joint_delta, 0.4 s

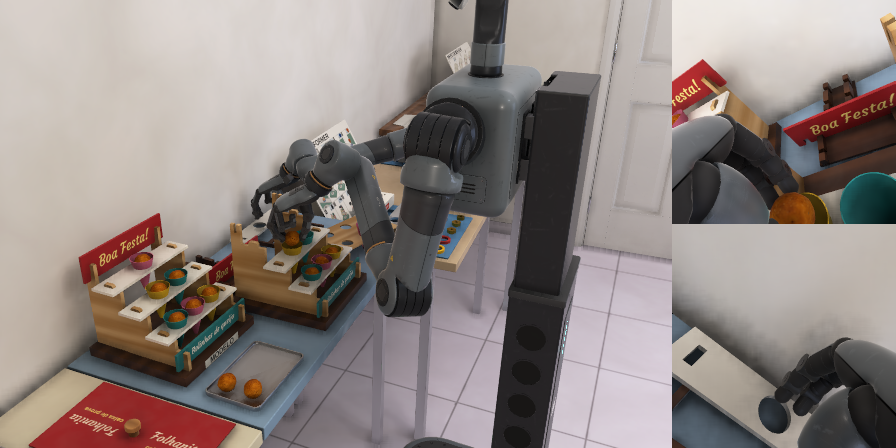R joints 39 38 -52 73 30 -48 45, 694 -209 56, 0 1 -100, 100 4 0, 64, tips 17 7 124, 27 86 125, 6 87 125, -13 40 67. L joints 3 12 -43 125 -25 -102 59, 445 95 177, 2 1 -100, -93 -37 -2, 28, tips 17 -24 123, 26 -69 125, 6 -69 124, -13 -42 59. Torso joints 742. Base. Camera -256 1287 837, 40 -81 -42, -90 -44 -1

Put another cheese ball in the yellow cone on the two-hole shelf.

R500500500500500500500501t500500500i500500500m500500500r500500500 L491506496493499516509501t500501500i500499500m500499500r500500500
